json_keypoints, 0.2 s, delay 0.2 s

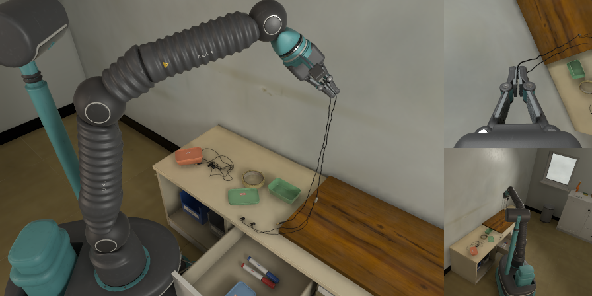R 667 73 921, 69 4 -73, -71 -15 -68, 1. Camera 399 -596 1282, 0 79 -61, 100 -4 -4
{"arm": {"points": [584.5, 67.8, 1008.1, 674.3, 74.3, 928.1, 659.3, 71.1, 913.8]}}

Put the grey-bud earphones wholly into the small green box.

{"arm": {"points": [658.0, 72.5, 962.0, 746.0, 79.0, 880.0, 731.4, 75.9, 866.6]}}
